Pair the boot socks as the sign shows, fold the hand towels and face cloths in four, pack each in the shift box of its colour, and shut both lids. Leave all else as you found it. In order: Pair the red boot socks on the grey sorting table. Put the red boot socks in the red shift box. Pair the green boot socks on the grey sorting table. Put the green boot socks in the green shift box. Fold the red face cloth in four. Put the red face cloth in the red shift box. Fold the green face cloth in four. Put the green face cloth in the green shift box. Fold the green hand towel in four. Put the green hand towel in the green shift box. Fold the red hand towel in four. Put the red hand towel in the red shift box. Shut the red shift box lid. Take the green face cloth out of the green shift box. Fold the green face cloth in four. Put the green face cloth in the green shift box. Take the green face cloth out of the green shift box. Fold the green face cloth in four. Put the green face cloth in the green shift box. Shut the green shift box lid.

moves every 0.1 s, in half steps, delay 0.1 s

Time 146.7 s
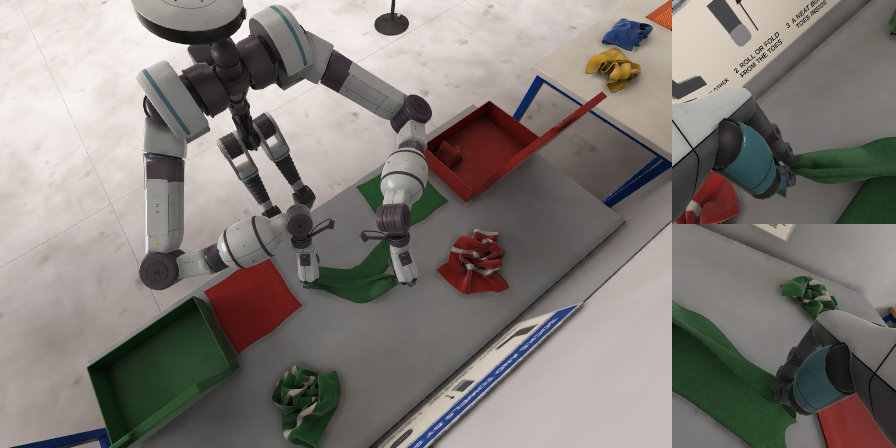C565 R460772330500600498503498400000t519552652i530560654m503560654e348728325 L532766327501600498457502590000t519459654i531440654m505441654e549724465

R505488495 L503498535500486500500
R503492496 L500500534500486500500
R503494496 L499502536502484498500
R500496498500502500500 L500500534502486498500e506498519
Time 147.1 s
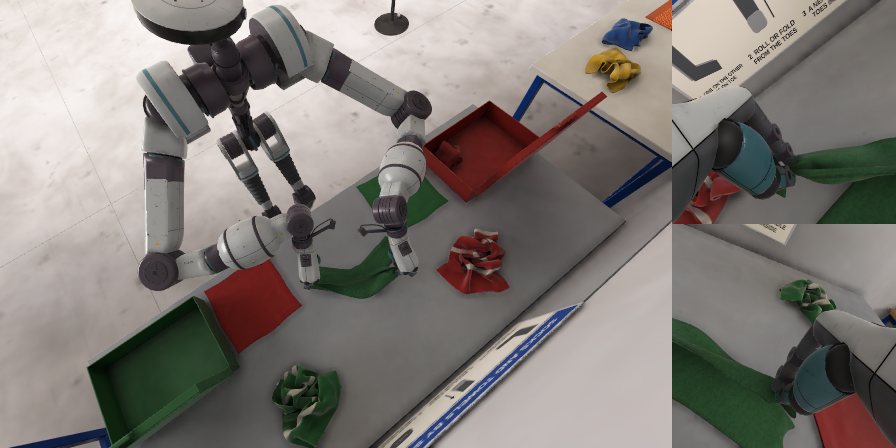C565 R460770329500600498503498400000t519552652i530560654m503560654e349727325 L533766335501600497447503585000t519459654i531440654m505441654e549725470

R500500500 L496504534502486500500e505498521
R498506502500502500500 L496510534500488500500
R497510504500504502500 L494514531500490500500
R496514503 L494518529502490500500
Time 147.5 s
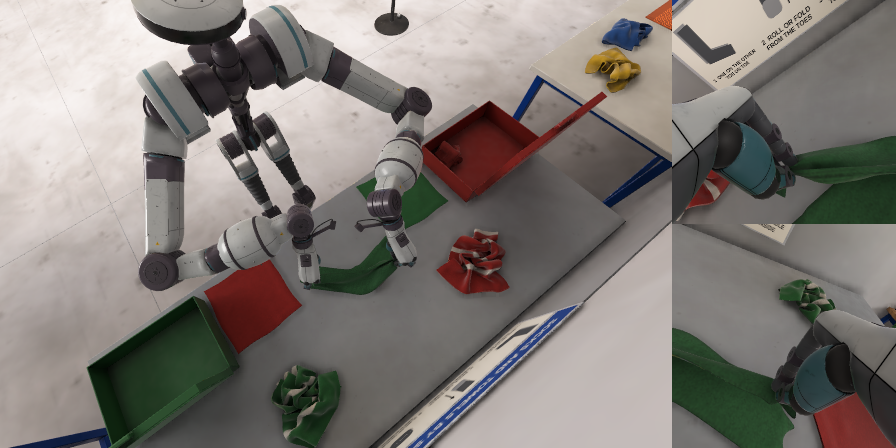C565 R460771329500600498501498400000t519552652i530560654m503560654e349728325 L532767342502600498439503579000t519459654i531440654m505441654e550725475

R497514504500502500500 L494520527502490500500t506465486
R495516505500502500500 L494522527500490500500
R495516507500504500500 L494522527500490500500
R495516507 L492524527502490500500
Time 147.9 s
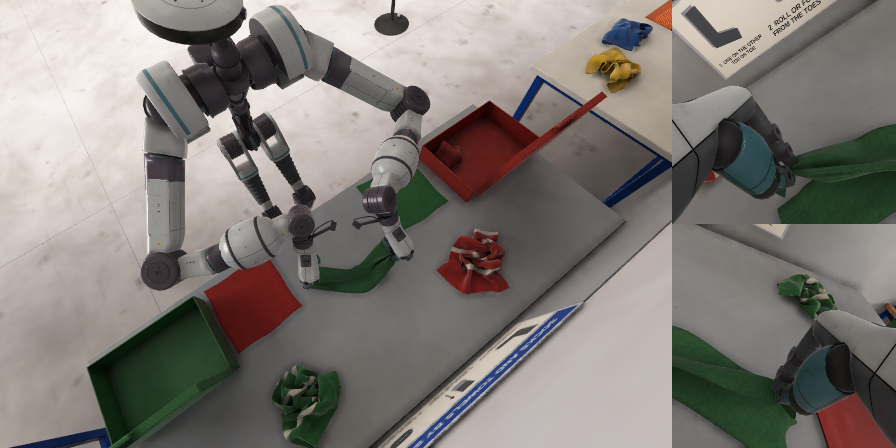C565 R459774330499600498499498400000t519552652i530560654m503560654e349730326 L531771348502600498434503575000t519459654i531440654m505441654e549728480

R495518507500502500500 L491524525502490500500
R493518505500504500500 L489524523500492500500
R493520507 L489526523500494500500
R493520509500502500500 L489524523500494500500
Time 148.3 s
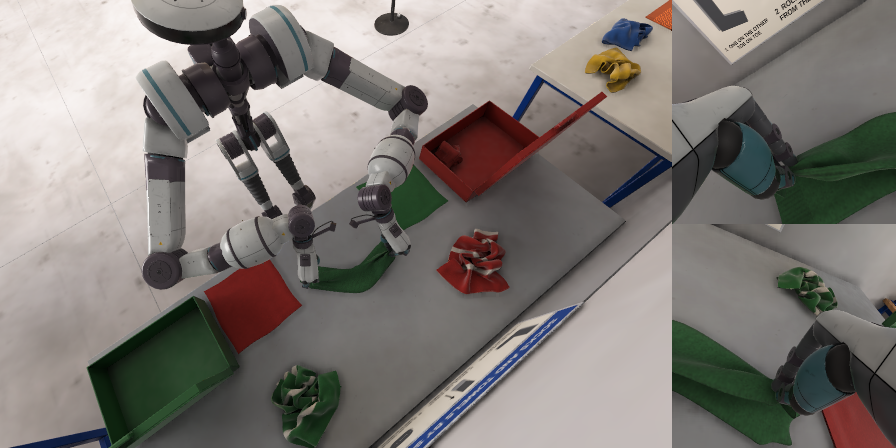C565 R458777331500600498496498400000t519552652i530560654m503560654e348732327 L529777354501600498429502570000t518459654i531440654m505440654e548731483

R493522509500502500500 L489526521500494500500e498506514
R493520507500504500500 L491524519
R493518507e498502502 L494520515500496500500
R495514505 L494516511502496500500
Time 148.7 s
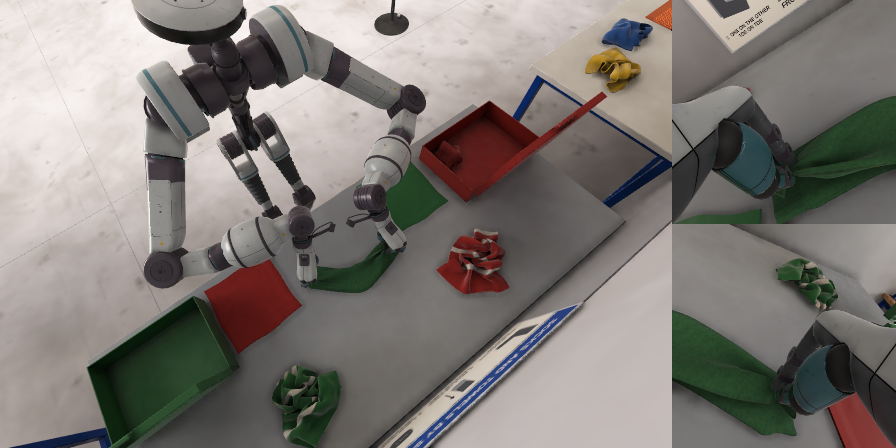C565 R457782333500600499494499400000t519552652i530560654m503560654e347734329 L526782358502600498426502568000t518459654i531440654m505440654e547732486

R496510503 L495514507
L497508504500498500500
hold
hold
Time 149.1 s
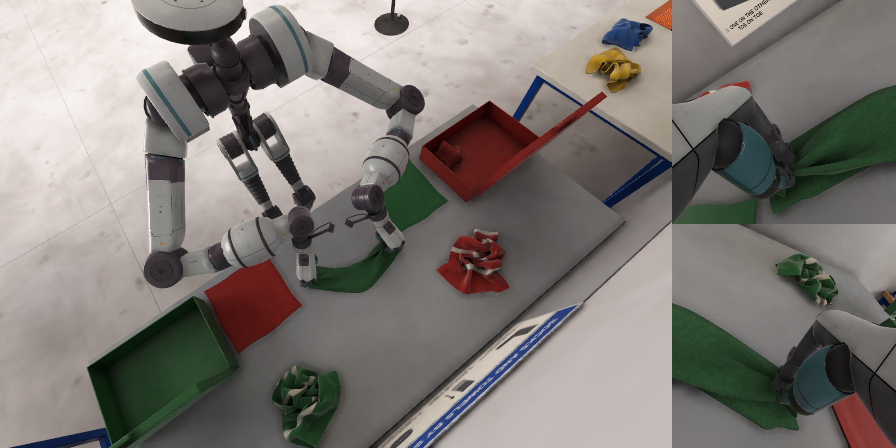C565 R456783334500600498494498400000t519552652i530560654m503560654e347734329 L526784359501600499425502566000t518459654i531440654m505440654e546734486

hold
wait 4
Rt506526488i499484492m503492495 Lt506468488i498517492m501507495
Rt504508496i500501499m502504499 Lt505484495i499498500m500494499
Rt502484501i500518501m501520501 Lt503505499i499480501m500484501
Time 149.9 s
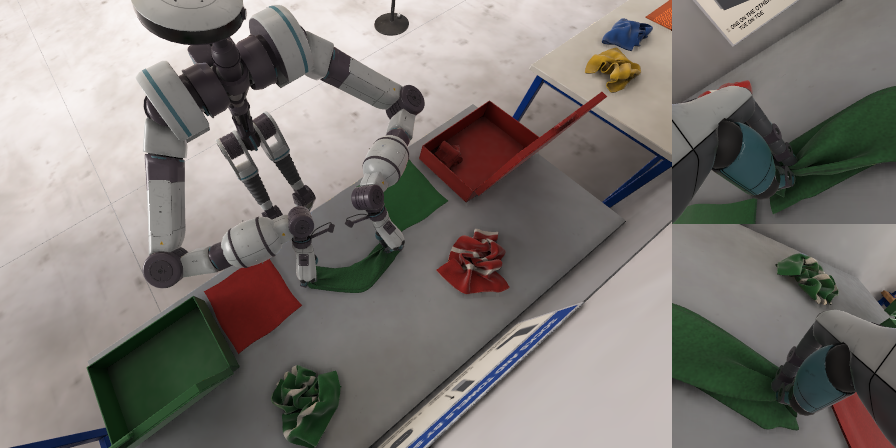C565 R456783334500600499494499400000t519552652i530561654m504562654e347734329 L526784359501600499425502566000t518458653i530438655m505438654e546733486

Rt503480501i501524501m501521500 Lt503514500i500475501m501479501
Rt503474502i500524501m502518499 Lt503519501i500477500m501482500
Rt501485501i500522499m501513500 Lt501513501i500485499m500484500
Ri499515498 Lt500505500i500495499m500491500
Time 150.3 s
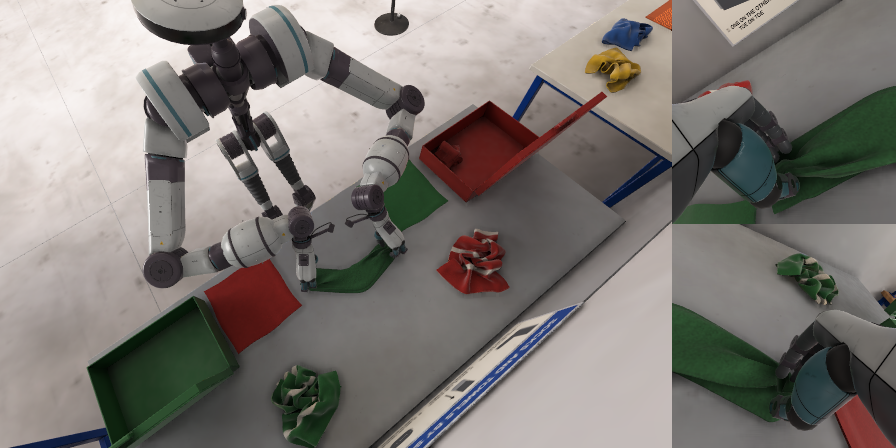C565 R456783334500600499494498400036t522529653i530587654m506584654e347734329 L526784359501600499425502566038t522472653i530412655m506416654e546733486

Ri499511499m500504501 Lt499500500
Li500501500m500499500
Rt500501500i500499501 Lt500499500
Ri500496501
Ri500494501
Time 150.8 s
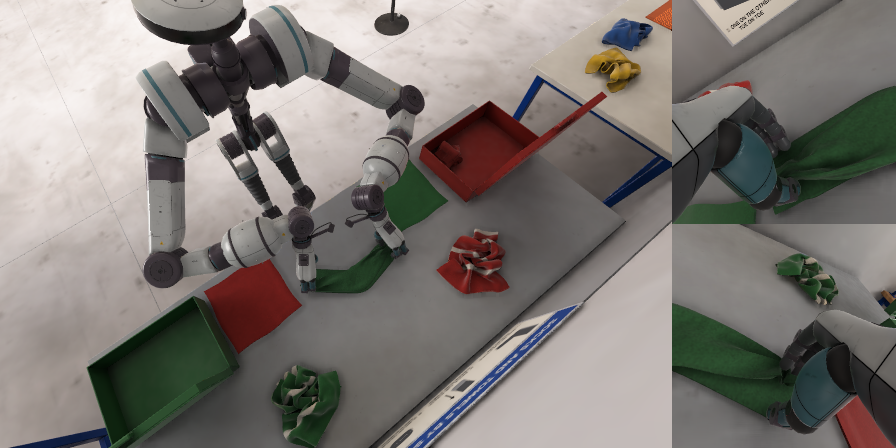C565 R456783334500600499494498400044t522527654i529596654m506589655e347734329 L526784359501600499425502566041t521472653i530412654m506411654e546733486

Ri500494501
hold
hold
hold
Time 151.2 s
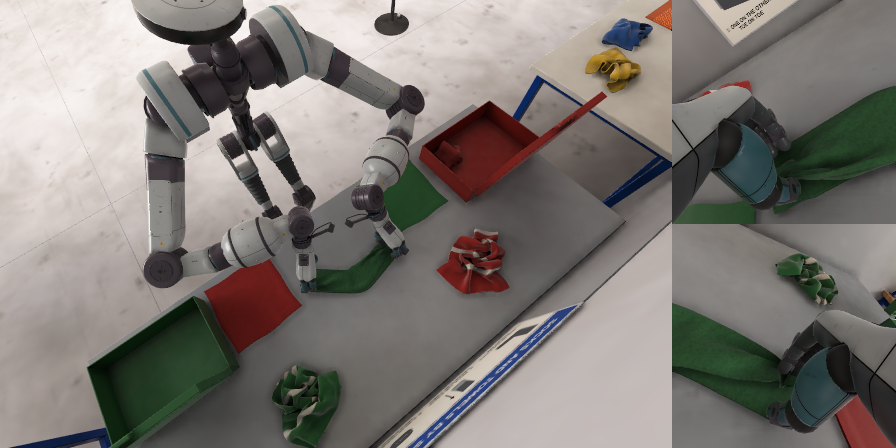C565 R456783334500600499494498400040t522528654i529589655m506589655e347734329 L526784359501600499425502566040t521472653i530412654m506411654e546733486

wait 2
R500498500 L500498500
R500492500 L500492500
R500484500 L500484500
R500478500 L500478500
R500474500 L500474500
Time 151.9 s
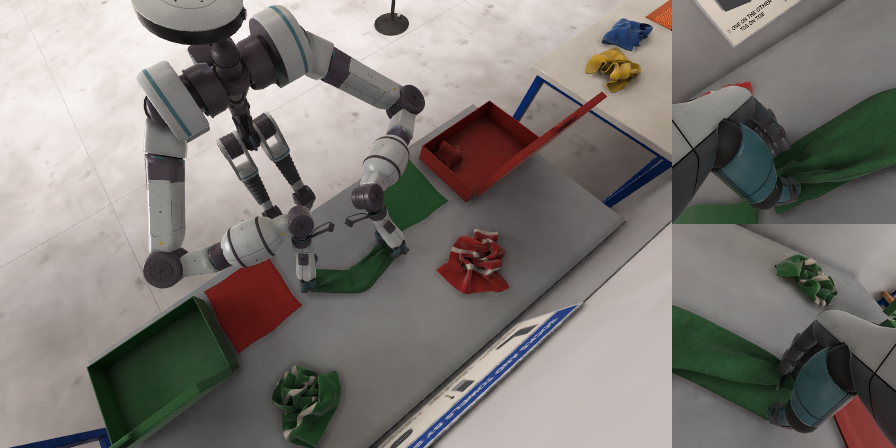C565 R456781334500600499494499400040t522528654i529589655m506589655e347733328 L526782360501600499425502566040t521472653i530412654m506411654e547733486

R500470500 L500470500
R500474500 L500474500
hold
R500498500
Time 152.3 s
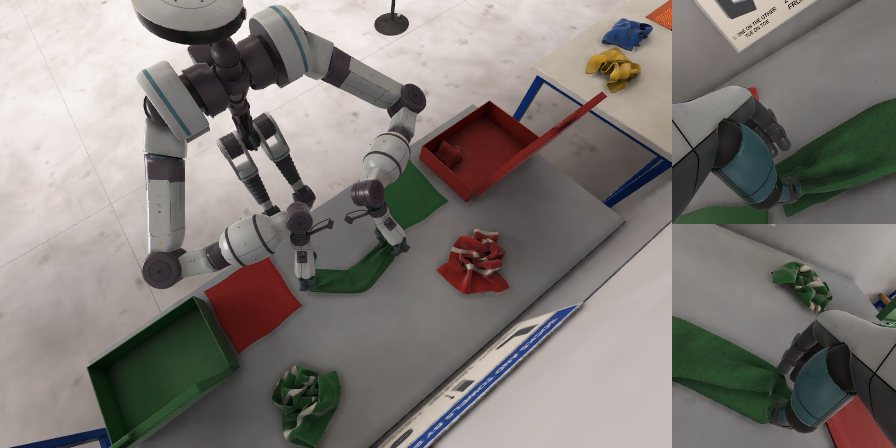C565 R456776334500600498494498400040t522528654i529589655m506589655e348732328 L526776360501600498425502566040t521472653i530412654m506411654e548731486

hold
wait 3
L500498500
hold
hold
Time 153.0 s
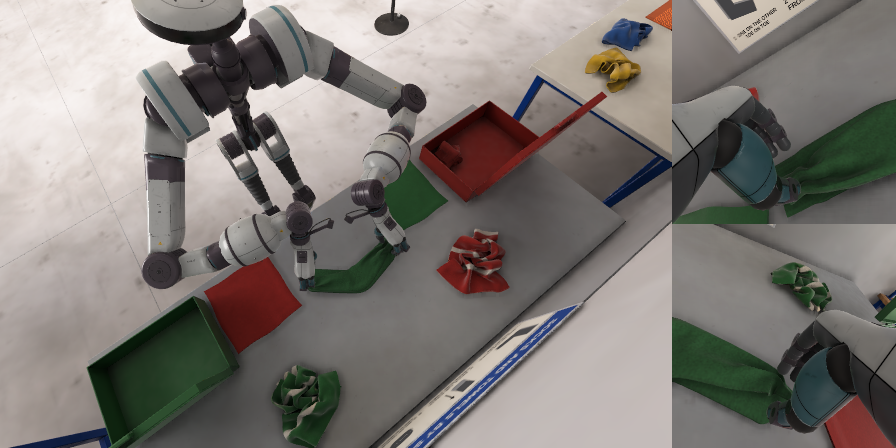C565 R456776334500600499494498400040t522528654i529589655m506589655e348732327 L526776359501600499425502566040t521472653i530412654m506411654e548731485

hold
R500494500500494500500t499497500i500502500m500502500 L504494501500508500500t500503500i500497500m500498500
R500488498500486500500t499494500i500506500m500506500 L508486499500514500500
R500480498500478500500t499493500i500507500m500507500e478470487 L514476500500522500500t500502500i500498500
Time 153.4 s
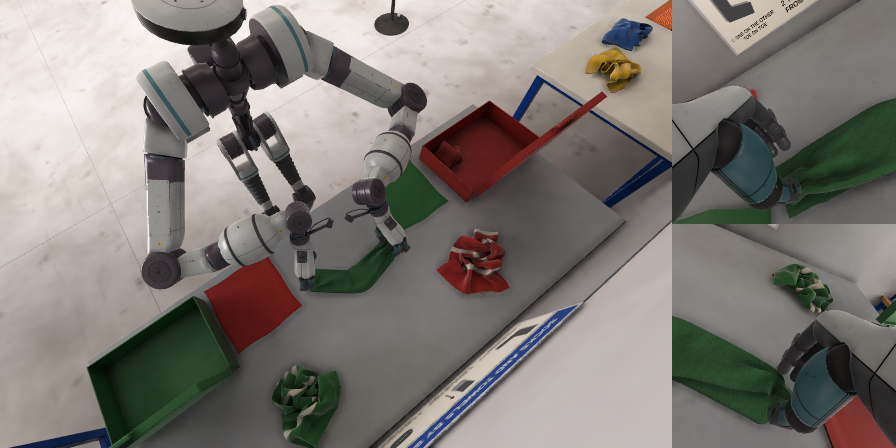C565 R456774333500600498499498400045t521525654i529591655m506591655e346730327 L527775359502600499428502570044t521474653i530410654m506410654e549730487

R498478498500470500500e470464484 L514474500502528500500
R501474496502468498500 L518474500500530500500
R499478496502468498500 L518476500500530502500e521464525
R499476494502468498500 L520472501500528502500e519460523
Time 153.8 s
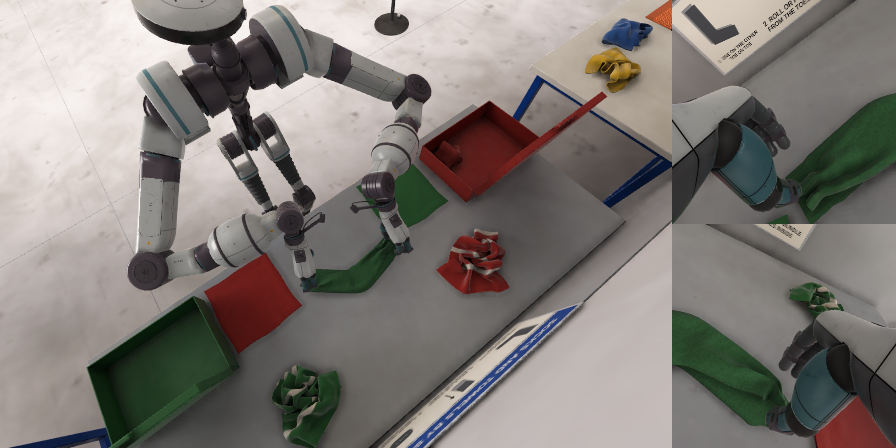C565 R456770333500600499522499402054t521521654i529596655m506596655e340723324 L530769359502600499445502584045t521475653i530409654m506409654e553723492

R499478494502468500500 L518474500502528502500
R499480494502468500500 L518476500502530502500
R501484494502470498500 L520478501500530502500
R501484494502470498500 L520478501500530502500
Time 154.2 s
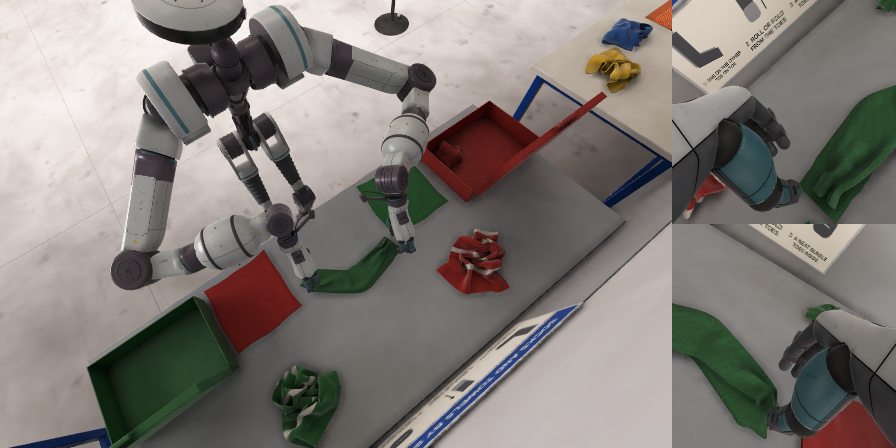C565 R456765332499600500544500410054t521521654i529596655m506596655e333717323 L534764359501600500464501593045t521475653i530409654m506409654e556716495

R499486494500468498500e462468497 L520478501502530502500
R499488494500468498500e464468497 L520480501500530500500
R499490492502470498500e466472500 L520480501500530500500
R499490492502472498500e470476500 L520482501500530502500
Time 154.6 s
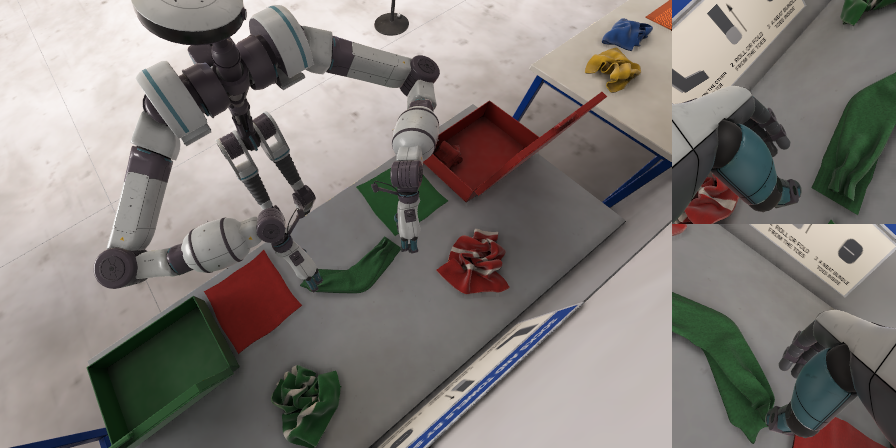C565 R456763331500600499564500423054t521521654i529596655m506596655e326711322 L538760360501600500487500599045t521475653i530409654m506409654e558711498

R499490492500472498500e471476502 L522482501500532502500
R499492492500472500500 L520484503502532502500
R501490490502472498500 L520482501500532500500
R501494492502472498500 L520484501500532500500
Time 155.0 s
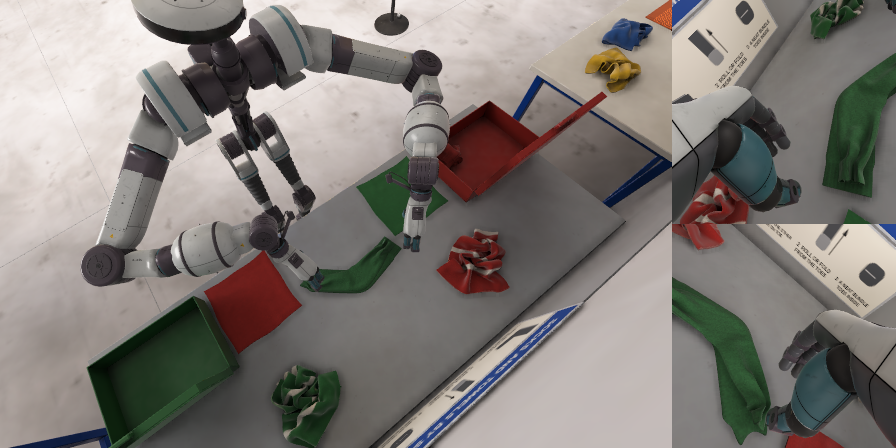C565 R456761329500600500578500438054t521521654i529596655m506596655e321706322 L542756360501600500510500599045t521475653i530409654m506409654e559706498

R499492492500472498500 L520484503502530502500
R501492492500472500500 L520484503502530502500
R501494490502472500500 L520486503500532500500
R502494488502472498500 L520486501500532500500
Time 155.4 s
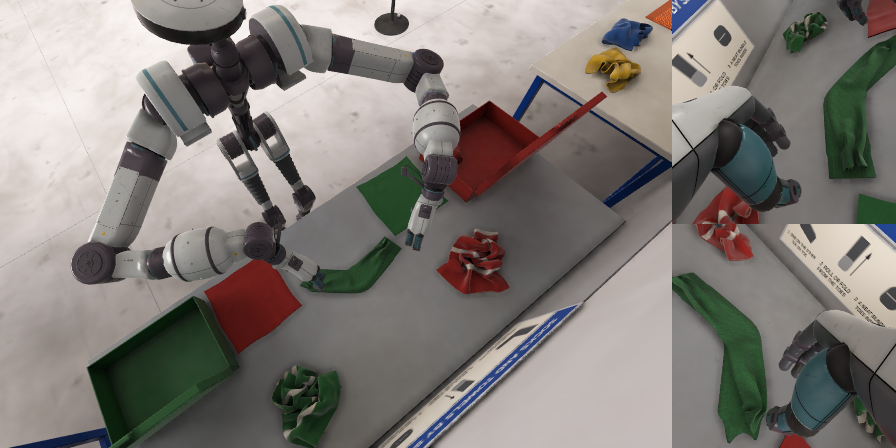C565 R456760327500600499590500456054t521521654i529596655m506596655e317703322 L546753361501600499533500594045t521475653i530409654m506409654e560705497

R500494488500472498500 L520486501502532500500e505490480
R499496490500472500500e492480497 L520488503502532500500
R501496490502472500500e497480496 L522488503502530500500
R501496490502474500500e498484498 L522488503502528502500
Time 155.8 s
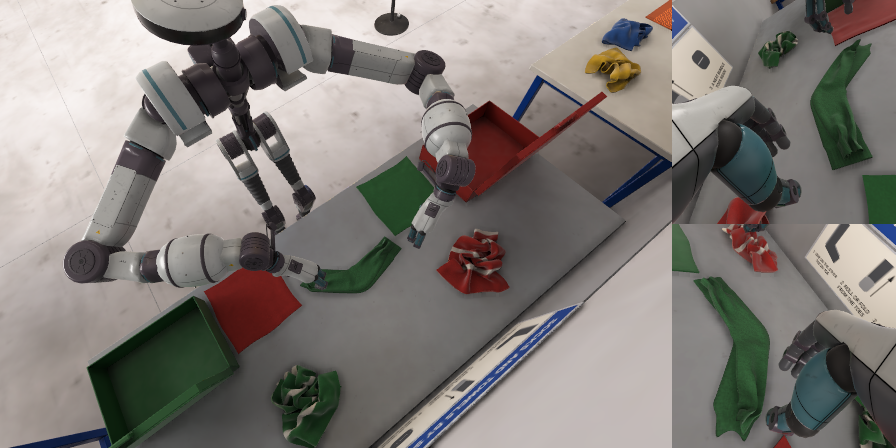C565 R456758325500600499597500476054t521521654i529596655m506596655e316699322 L551750361501600500554500584045t521475653i530409654m506409654e560703492

R501502492502478500500e498492498 L518492502502524502500
R501498492500484498500 L512494502500518500500
R499500496500490500500 L508498501500512498500
R500498498500494500500 L504496501500506500500
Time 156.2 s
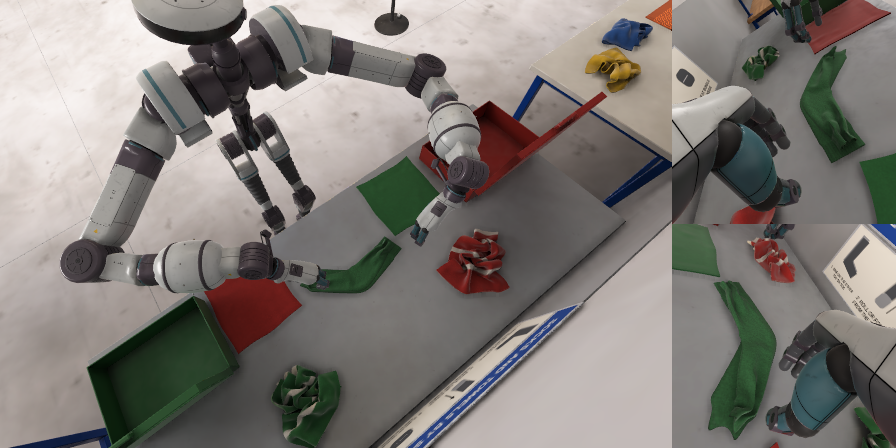C565 R456758323500600500599500489054t521521654i529596655m506596655e316697321 L554749361500600499566500575045t521475653i530409654m506409654e560703489

L502498500502502500500
hold
hold
R501512508
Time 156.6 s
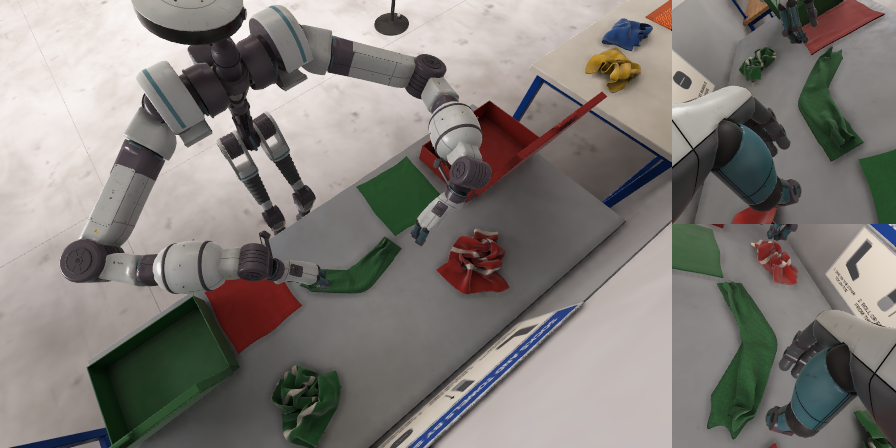C565 R456758323500600500600500490054t521521654i529596655m506596655e316697321 L554748361500600500567500575045t521475653i530409654m506409654e560703488

R502524516500498500500
R503536523500494498500
R505542523500492498500
R503550523500492498500
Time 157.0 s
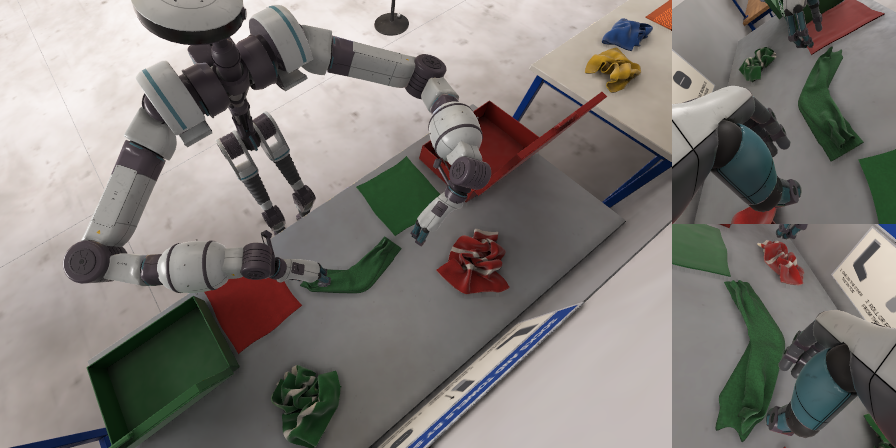C565 R457765328501600500600499494054t521521654i529596655m506596655e317701322 L554748361500600500567500575045t521475653i530409654m506409654e560703488

R501552520500494498500
R500552518500496498500
R498552516500496498500e503516504
R498548512
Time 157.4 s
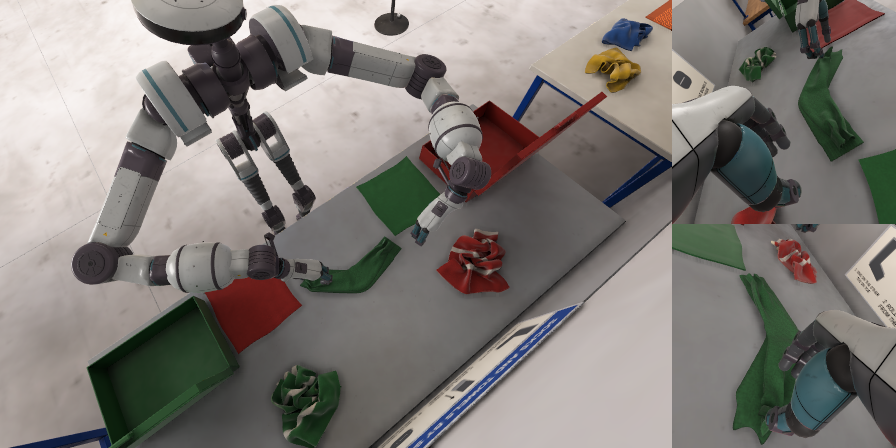C565 R457776332502600500600498497054t521521654i529596655m506596655e317705323 L554748361500600500567500575045t521475653i530409654m506409654e560703488

R499542508
R497532504
R498522502500498500500
R500512502
